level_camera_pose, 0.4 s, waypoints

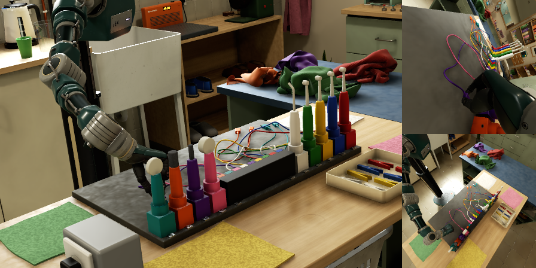R -160 658 1422, 24 95 -20, 69 -2 72, 1, tips 17 35 124, 16 56 126, 7 45 62, -10 42 56, -22 42 51. Base. Camera 710, -3 34 94, 100 8 0
R460664605524595480569498572001t500500500i500500500m500500500r500500500l500500500 B500500500

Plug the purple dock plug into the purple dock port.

R465663606538584460573500568000t502522491i504478490r501499500
